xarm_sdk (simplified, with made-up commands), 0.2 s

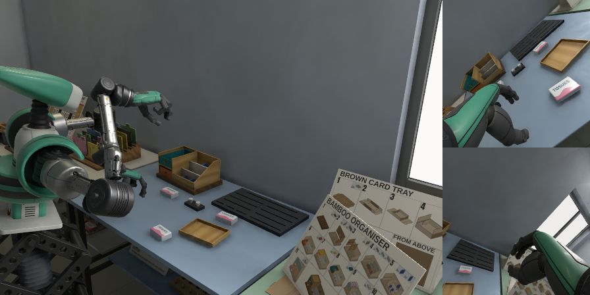R 398 -266 1256, 50 0 -87, 87 1 50, 18, tips 15 30 124, 24 63 125, 7 63 125, -10 41 66, -21 39 59. L 354 -47 890, -1 0 -100, -98 -20 1, 64, tips 15 -7 124, 23 -86 125, 6 -86 125, -10 -40 66, -21 -39 60. Base. Camera -89 -1445 1605, 49 81 -33, 86 -51 1
right.set_servo_cartesian([398.1, -266.3, 1255.5, 149.9, 0.3, 90.2])
right.set_gripper_position(161)
right.move_thumb(15.0, 30.2, 124.3)
right.move_index(23.5, 63.5, 125.0)
right.move_middle(6.7, 63.3, 125.4)
right.move_ring(-9.8, 40.5, 65.7)
right.move_little(-21.4, 38.7, 59.3)
left.set_servo_cartesian([354.2, -47.5, 890.4, 179.6, 0.2, -78.7])
left.set_gripper_position(564)
left.move_thumb(14.6, -7.5, 124.0)
left.move_index(23.3, -86.2, 125.3)
left.move_middle(6.2, -86.1, 125.0)
left.move_ring(-9.8, -40.5, 66.1)
left.move_little(-21.4, -38.8, 59.9)
base.move(0.0, 0.0, 0.0)

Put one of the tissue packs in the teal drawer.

right.set_servo_cartesian([399.4, -267.8, 1254.8, 150.0, 0.2, 90.3])
right.set_gripper_position(163)
right.move_thumb(15.3, 30.9, 124.4)
right.move_middle(6.7, 62.7, 125.4)
right.move_ring(-9.8, 40.6, 65.5)
right.move_little(-21.2, 38.6, 59.3)
left.set_servo_cartesian([355.1, -48.5, 890.0, 179.5, 0.4, -78.7])
left.set_gripper_position(566)
left.move_thumb(14.7, -7.3, 124.0)
left.move_index(23.3, -86.3, 125.3)
left.move_middle(6.1, -86.3, 125.0)
left.move_ring(-9.8, -40.4, 65.8)
left.move_little(-21.1, -38.9, 60.1)
base.move(24.4, -45.0, 0.1)
